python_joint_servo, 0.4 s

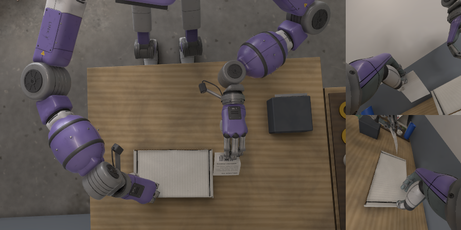R joints 98 27 -62 67 81 -75 -29, 617 -95 935, -6 -13 -99, 44 88 -14, 36, tips 15 21 124, 21 72 125, 4 72 125, -13 73 122. L joints 47 48 -49 127 -44 -57 83, 550 154 987, 85 -2 -53, -53 1 -85, 0, tips 15 -44 122, 21 -52 125, 5 -54 124, -12 -45 120. Torso joints 422. Base. Camera 545 5 2057, -10 0 -99, 5 100 -1
right.servo_j([1.710, 0.464, -1.089, 1.175, 1.409, -1.306, -0.514])
right.gripper.move(0.036)
right.move_thumb(0.015, 0.021, 0.124)
right.move_index(0.021, 0.072, 0.125)
right.move_middle(0.004, 0.072, 0.125)
right.move_ring(-0.013, 0.073, 0.122)
left.servo_j([0.824, 0.836, -0.847, 2.215, -0.760, -0.999, 1.453])
left.gripper.move(0.000)
left.move_thumb(0.015, -0.044, 0.122)
left.move_index(0.021, -0.052, 0.125)
left.move_middle(0.005, -0.054, 0.124)
left.move_ring(-0.012, -0.045, 0.120)
torso.move(0.422)
base.move(0.000, 0.000, 0.000)

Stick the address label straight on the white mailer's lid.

right.servo_j([1.711, 0.465, -1.088, 1.176, 1.409, -1.306, -0.514])
right.move_index(0.021, 0.072, 0.126)
left.servo_j([0.958, 0.534, -0.952, 2.058, -0.785, -1.060, 1.304])
left.move_thumb(0.020, -0.073, 0.106)
left.move_index(0.019, -0.025, 0.110)
left.move_middle(0.005, -0.041, 0.117)
left.move_ring(-0.012, -0.043, 0.119)
